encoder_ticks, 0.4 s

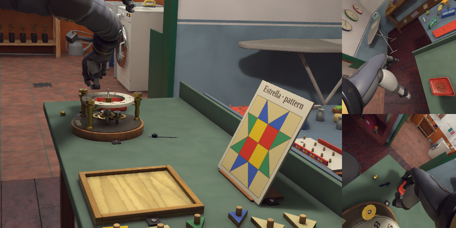R joints 84 54 -102 103 110 -46 -49, 480 -162 884, 0 -1 -100, 10 99 0, 15, tips 17 25 106, 18 65 107, 6 43 74, -10 40 66, -21 39 59. L joints 84 6 -61 77 43 -98 57, 631 -25 1109, 0 0 -100, -100 0 0, 96, tips 15 12 123, 21 -106 124, 4 -106 125, -13 -107 122, -28 -104 102. Torso joints 694. Base. Camera -137 -1465 1230, 55 79 -28, 83 -56 5
3002,2664,884,3217,3300,1528,1496,15,17,25,106,18,65,107,6,43,74,-10,40,66,-21,39,59,3006,2114,1356,2929,2536,929,2692,96,15,12,123,21,-106,124,4,-106,125,-13,-107,122,-28,-104,102,694,0,0,2048

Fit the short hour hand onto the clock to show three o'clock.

2912,2519,912,3057,3399,1368,1109,15,17,26,106,17,67,108,6,43,75,-10,40,66,-21,40,60,3007,2112,1356,2930,2536,927,2693,96,15,12,123,21,-106,124,4,-106,125,-13,-107,122,-28,-104,102,693,0,0,2048
